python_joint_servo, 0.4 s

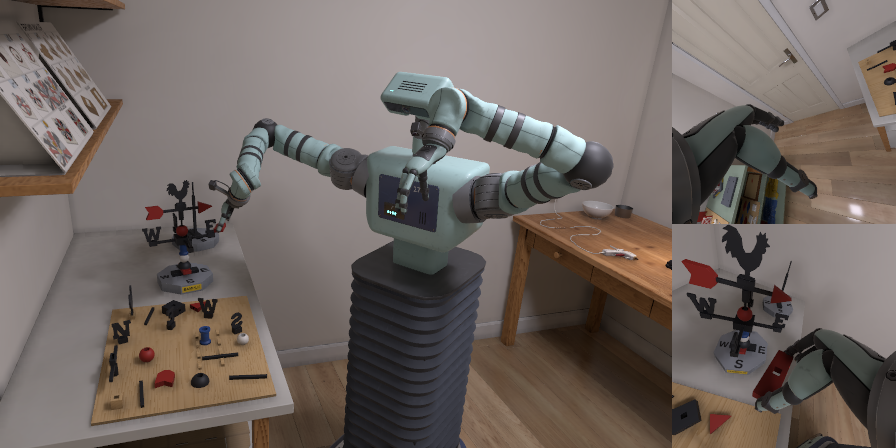R joints 64 103 -69 126 122 -130 -127, 336 -490 251, 35 -22 -91, -73 -68 -12, 47, tips 13 -1 105, 12 79 107, 5 38 53. L joints 117 81 -68 116 130 -109 98, 421 200 502, 0 0 -100, -100 0 0, 81, tips 13 10 103, 18 -89 104, 3 -90 105. Torso joints 298. Base. Camera 1293 674 807, -75 -57 -34, -62 79 4
right.servo_j([1.118, 1.801, -1.203, 2.205, 2.134, -2.277, -2.210])
right.gripper.move(0.047)
right.move_thumb(0.013, -0.001, 0.105)
right.move_index(0.012, 0.079, 0.107)
right.move_middle(0.005, 0.038, 0.053)
left.servo_j([2.037, 1.410, -1.195, 2.022, 2.275, -1.904, 1.711])
left.gripper.move(0.081)
left.move_thumb(0.013, 0.010, 0.103)
left.move_index(0.018, -0.089, 0.104)
left.move_middle(0.003, -0.090, 0.105)
torso.move(0.298)
base.move(0.000, 0.000, 0.000)

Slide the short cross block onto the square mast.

right.servo_j([1.087, 2.018, -1.209, 2.093, 2.233, -2.240, -2.269])
right.gripper.move(0.032)
right.move_thumb(0.013, 0.016, 0.106)
right.move_index(0.013, 0.065, 0.108)
right.move_middle(0.005, 0.037, 0.053)
